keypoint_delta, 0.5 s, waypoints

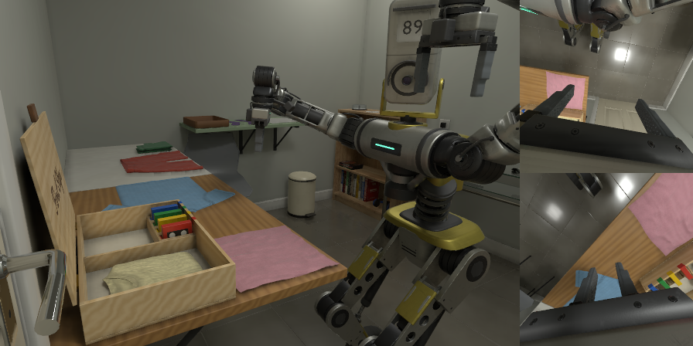R -2 205 1034, -8 100 1, -10 0 -99, 33. L 344 16 646, -2 100 1, 40 2 -92, 110. Base. Camera 423, 0 27 96, 100 -1 0

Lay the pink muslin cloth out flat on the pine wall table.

R500500500 L533548380458529585389432511 B500500500
